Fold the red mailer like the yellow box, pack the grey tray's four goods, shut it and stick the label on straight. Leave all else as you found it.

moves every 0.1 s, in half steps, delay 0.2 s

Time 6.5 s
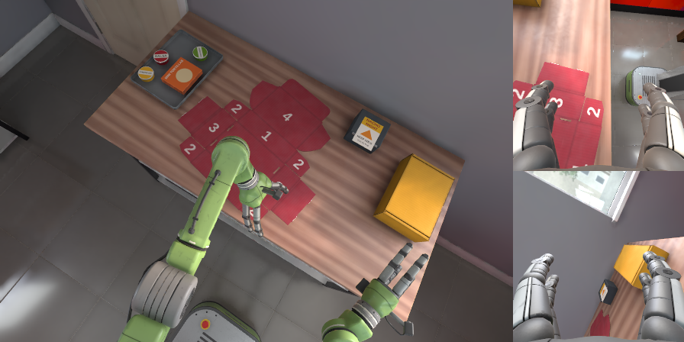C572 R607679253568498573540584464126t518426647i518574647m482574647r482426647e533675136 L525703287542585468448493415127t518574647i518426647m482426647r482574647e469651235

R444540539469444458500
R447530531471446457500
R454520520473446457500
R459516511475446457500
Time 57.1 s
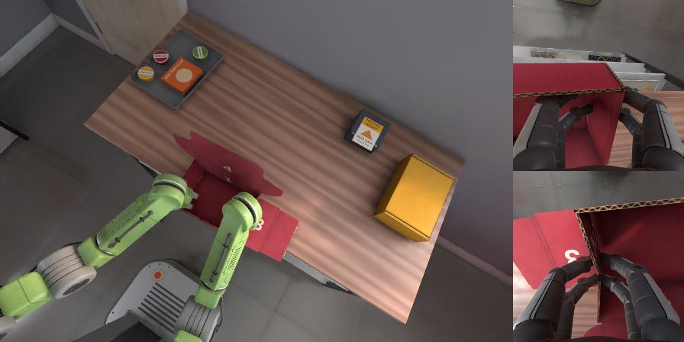C572 R510730286507599511414501551000t518494646i518506646m482507646r482494646e479702215 L456732303493598520412484544023t518521644i518482644m482485643r482521644e401689244

Ri498464475m498467478r498534478 L496510499t500492497i500514494m500512495r500480493
Ri498464475m498467478r498534478 L496512499t500491497i500515494m500513495r500479493
Ri498464475m498467478r498534477 L496512499t500490497i500517493m500515494r500478492
Ri498464475m498467478r498534477 Li500518493m500516494r500477492
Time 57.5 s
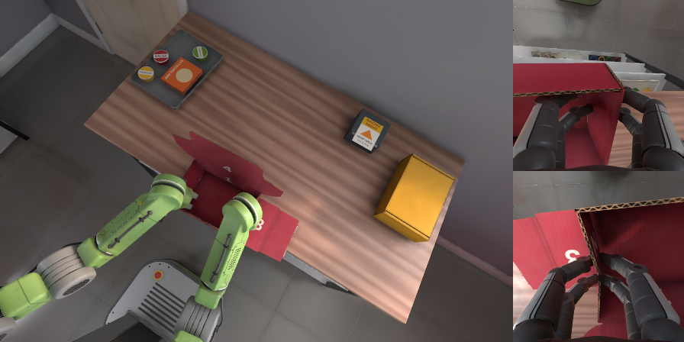C572 R510730286507599511414501551000t518494646i518506646m482507646r482494646e479702215 L456732303493598520412485544022t518520644i518482644m482485643r482520644e401689244

Ri498464475m498467478r498534477 L494512499496502499500t500489496i500518492m500516493r500476491
Ri498464475m498467478r498534477 L488512501490502487500i500519491m500517492r500475490
Ri498464475m498467478r498534477 L484512504483500474500t500488496i500520491m500518492r500475490
Ri498464475m498467478r498534477 L482510504480500468500t500490496i500520490m500519491e468516498
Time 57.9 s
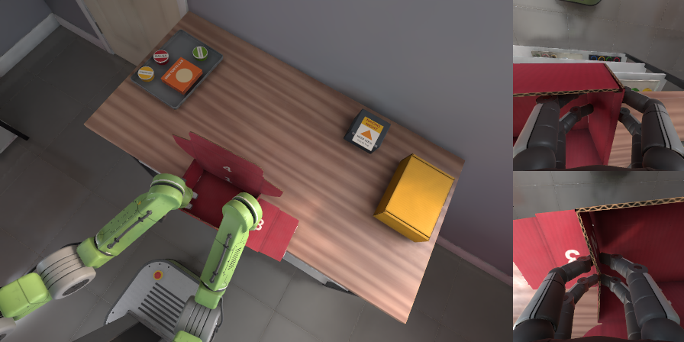C572 R510730286507599511414500551000t518494646i518506646m482507646r482494646e479702215 L455733304495598519411487544019t518518644i518484643m482486643r482518644e399689244

Ri498464475m498467478r498534477 L484510502482502468500t500492497i500520490m500520491e471516497
Rt502527483i498464475m498467478r498534477 L492508499487502479500t500495498m500518491e482512498
Ri498464475m498467478r498534477 L496510499496502497500t500495498i500517491m500520489r500484494
Ri498464475m498467478r498534477 L498512496506500515500t500494498i500518490m500521488r500483494
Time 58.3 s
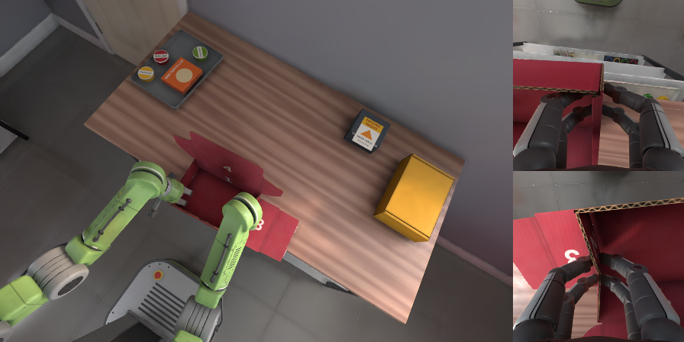C572 R510730286507599511414500551000t518494646i518506646m482507646r482494646e479702215 L453733305517598508411511545005t518511641i518490641m482490642r482509640e393692244

Rt501527483i498464475m498467478r498534477 L500512498509502525500
Ri498464475m498467478r498534477 L503512506506506519500t500495498
Ri498464475m498467478r498534477 L504512514501508510500r500483493
Ri498464475m498467478r498534477 L502512518498510502500r500482492
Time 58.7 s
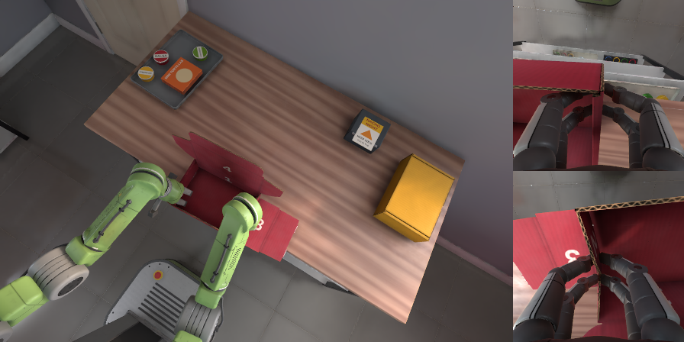C572 R510730285507599511414500551000t519494646i518506646m482507646r482494646e479702215 L453733305507599513411500545005t518511641i518491641m482491641r482510641e396691244

Ri498464475m498467478r498534477 L502512518498510500500i500517491
Ri498464475m498467478r498534477 L501512512
Ri498464475m498467478r498534477 L499512506
Ri498464475m498467478r498534477
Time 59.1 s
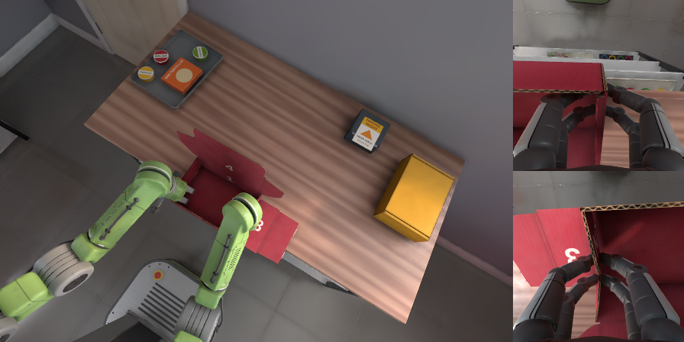C572 R510730286507599511414500551000t519494646i518506646m482507646r482494646e479702215 L454733308506599514414499550005t518511641i518491641m482491641r482511641e398691247

Ri498464475m498467478r498534477
Ri498464475m498467478r498534477 Lt500496499i500512494m500514493r500487496
Ri498464475m498467478r498534477 Lt500499499i500504498m500504498r500496499
Ri498464475m498467478r498534477 Lt500501500i500499500m500499500r500500501
Ri499464475m498467478r498534477 Lt500501500i500499500m500499500r500501500
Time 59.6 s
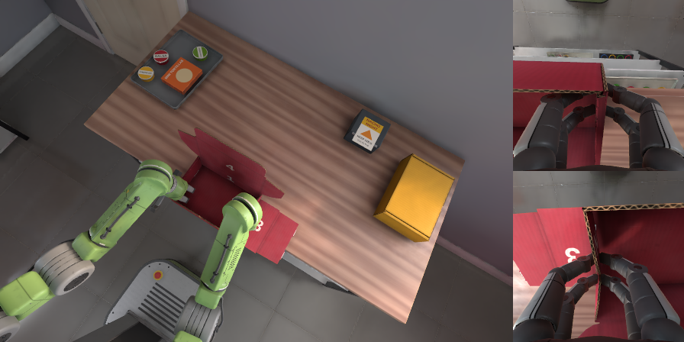C572 R510730285507599511414500552000t519494646i518506646m482507646r482494646e479702215 L455733308506599514414499550005t518512641i518491641m482491641r482511641e398691247

Ri499464475m498467478r498534477 Lt500502500i500499500m500499500r500502500
Ri499464475m498467478r498534477 Lt500503500i500498500m500498500r500502500
Ri499464475m499467478r499534477 Lt500508502i500491502m500491502r500507502
Ri499464475m499467478r499534477 Lt500510504i500486504m500487504r500512504
